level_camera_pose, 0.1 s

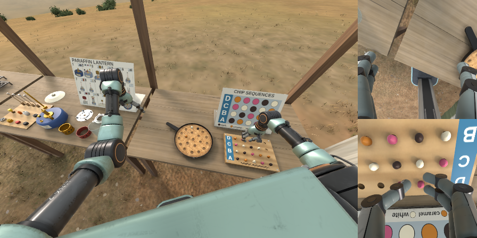R 456 708 372, 0 100 0, -98 0 18, 19, tips 0 -19 146, 12 17 146, -12 18 147. L -283 526 448, 0 100 0, 97 0 24, 126, tips 0 75 145, 12 -74 147, -12 -74 147. Base. Camera 793, 0 79 61, 100 0 0
R614677343500600500402500518019t500500500i500500500m500500500 L429632362500600500597500524126t500500500i500500500m500500500 B500500500

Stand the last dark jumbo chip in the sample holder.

R601677348500600500402500518019
